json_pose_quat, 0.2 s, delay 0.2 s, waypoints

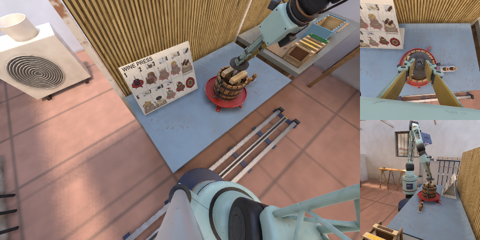R 651 246 1046, 22 33 -92, 84 -55 0, 36. Base. Head 31 64. Camera 34 242 1445, 38 23 -90, 51 -86 0
{"arm": {"position": [0.651, 0.246, 1.046], "rotation": [0.094, -0.862, -0.465, -0.177], "gripper": 0.036}, "base": [0.000, 0.000, 0.000], "head": [0.539, 1.113]}

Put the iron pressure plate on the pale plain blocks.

{"arm": {"position": [0.650, 0.246, 1.016], "rotation": [0.093, -0.862, -0.465, -0.179], "gripper": 0.026}}
